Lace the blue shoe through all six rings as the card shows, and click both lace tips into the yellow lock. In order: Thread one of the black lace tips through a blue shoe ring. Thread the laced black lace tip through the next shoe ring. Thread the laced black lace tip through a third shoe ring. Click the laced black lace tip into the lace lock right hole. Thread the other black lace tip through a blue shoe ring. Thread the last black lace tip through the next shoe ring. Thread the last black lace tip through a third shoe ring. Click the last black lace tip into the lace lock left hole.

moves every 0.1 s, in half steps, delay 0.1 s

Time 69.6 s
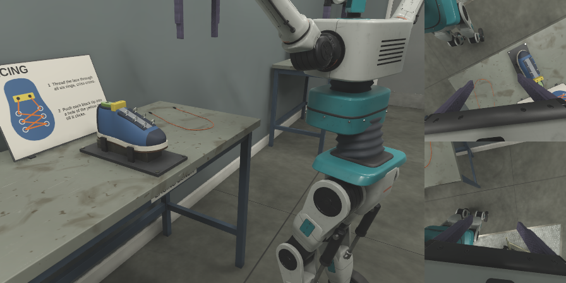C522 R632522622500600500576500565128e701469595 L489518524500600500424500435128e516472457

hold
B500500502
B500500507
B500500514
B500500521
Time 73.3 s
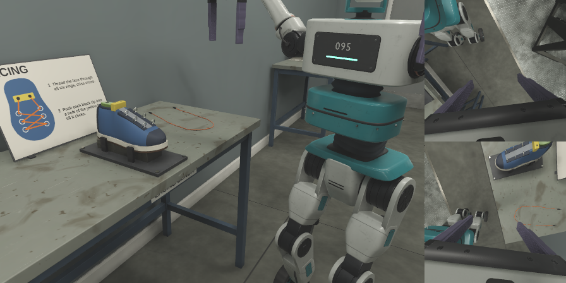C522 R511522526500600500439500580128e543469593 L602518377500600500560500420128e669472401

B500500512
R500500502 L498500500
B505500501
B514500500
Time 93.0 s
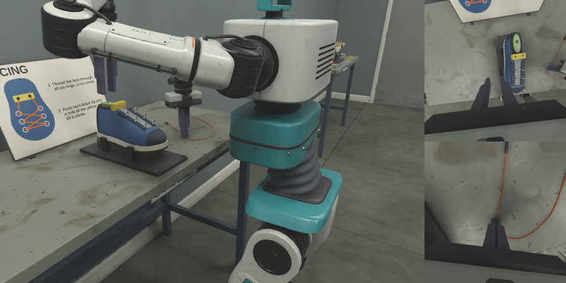C522 R474611542501600500588500547002e540548579 L426553477492600505551500586028e437507402

hold
R500500500500500500512
hold
hold
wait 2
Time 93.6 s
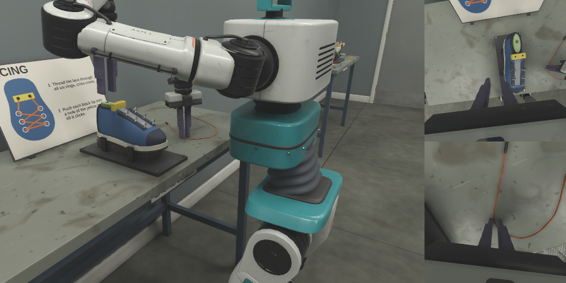C522 R474611542501600500588500547014e540548579 L426553477492600505551500586028e437507402

hold
R500492500
R500480500
R493470514501500502526
R482466537500498500500
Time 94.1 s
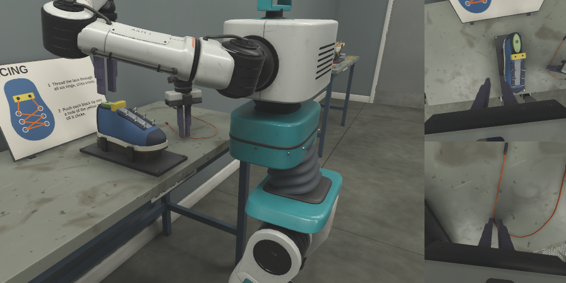C522 R474609542501600500588500548014e540548579 L426553477492600505551500586028e437507402

R467470563500496500500
R457482585500496500500
R454490593500496500500
R451492596500494500500
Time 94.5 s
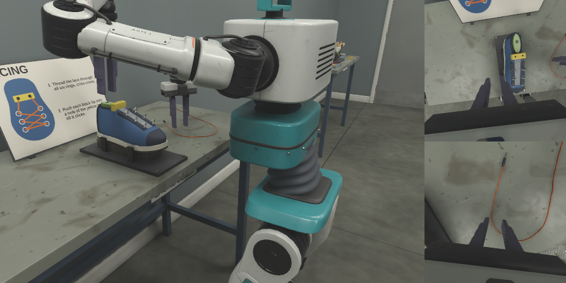C522 R468603554500600500587500549040e538543580 L426553477492600505551500586028e437507402

R451494593501494502500
R455496586501496502500
R465496570503496500500
R478496545
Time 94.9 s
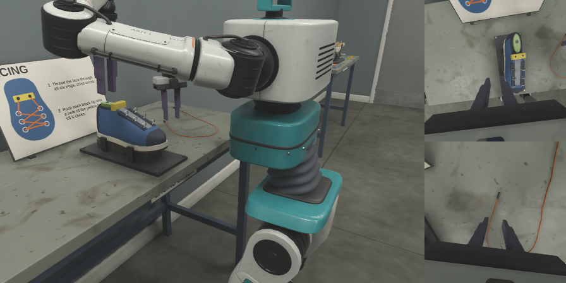C522 R458602574501600499585500553040e532539577 L426553477492600505551500586028e437507402

R487498525
R494500511
R497500503501500502500
R498500501
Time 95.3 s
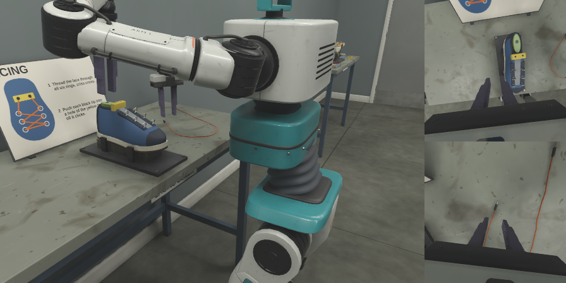C522 R454602580501600499584499554040e529538575 L426553477492600505551500586028e437507402

hold
hold
hold
R495500504500504500500
R492502509500508500500
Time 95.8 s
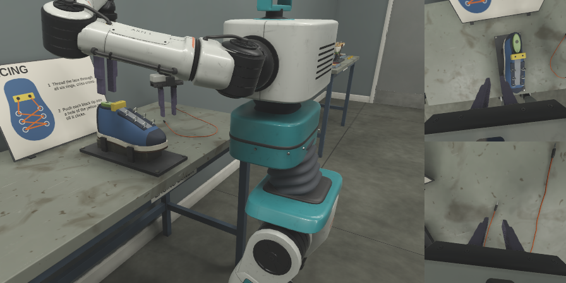C522 R454602581500600500584500554040e529538575 L426553477492600505551500586028e437507402

R486502517500516500500
R480500523500520500500
R482500519500516500500
R489500512501512502500
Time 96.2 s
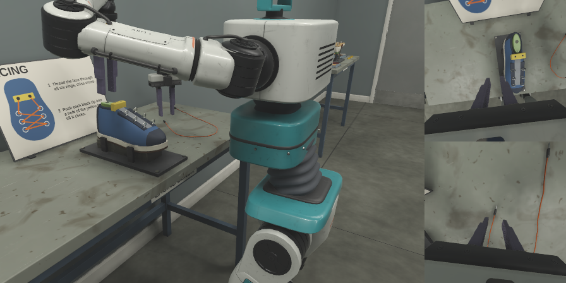C522 R451602584501600499590500544040e525537573 L426553477492600505551500586028e437507402

R495500507
R498500504
R498500501500500500500
hold
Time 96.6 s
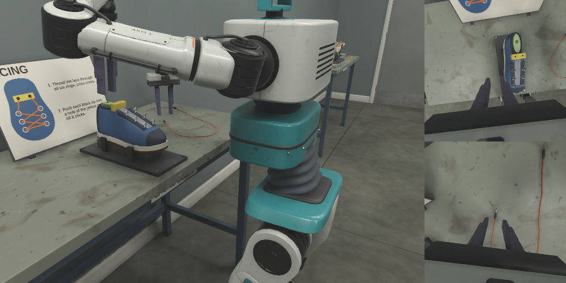C522 R450602586500600500592500539040e523536572 L426553477492600505551500586028e437507402

hold
hold
R500512500500500500478
R500526500
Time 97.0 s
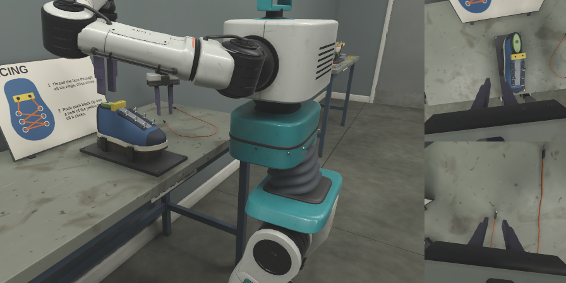C522 R449602586500600500592500539040e523536571 L426553477492600505551500586028e437507402

R500536497500502500500
R500538497
R500534500
R501524502
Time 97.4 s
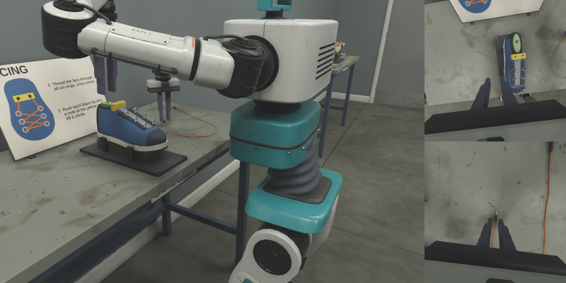C522 R449610585500600500592500538018e523539571 L426553477492600505551500586028e437507402

R500512500
hold
hold
R500500500500500500482
hold
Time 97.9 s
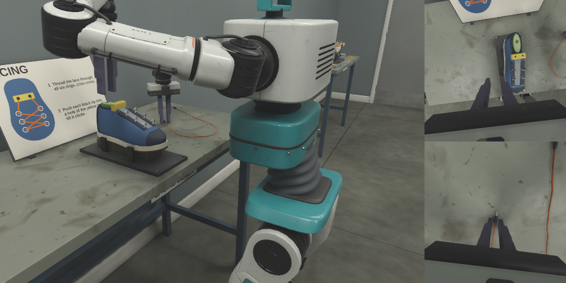C522 R449612585500600500592500539018e523541570 L426553477492600505551500586028e437507402

hold
hold
hold
hold
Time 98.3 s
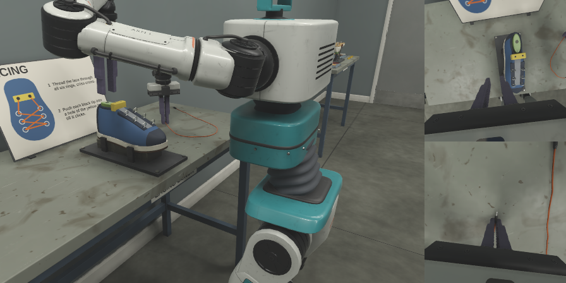C522 R449612585500600500592500539006e523541570 L426553477492600505551500586028e437507402

R500486500
R500470500
R502444493
R506426476500498500500 L501502502
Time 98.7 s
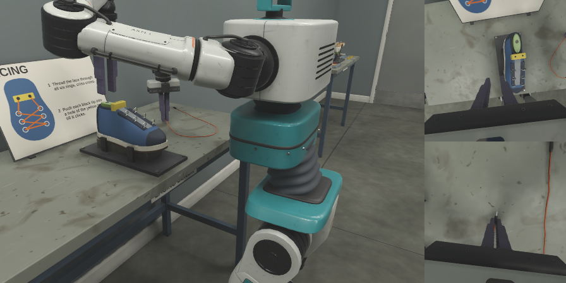C522 R450608585500600500592500538006e523539571 L426553477492600505551500586028e437507402

R517430440500492500500 L505502506499500498500
R531444407500488500500 L509504508497500497500
R536452389500488500500 L511506509496500495500
R537454386499488498500 L510508512496500495500
